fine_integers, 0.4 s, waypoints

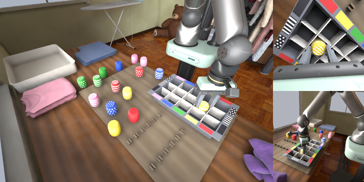R 442 335 70, 0 0 -100, 71 -71 0, 41. Camera 862 387 450, -49 -53 -69, -73 69 -1
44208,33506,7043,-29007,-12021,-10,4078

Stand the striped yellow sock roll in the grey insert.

44208,33507,6943,-29007,-12022,-10,5478
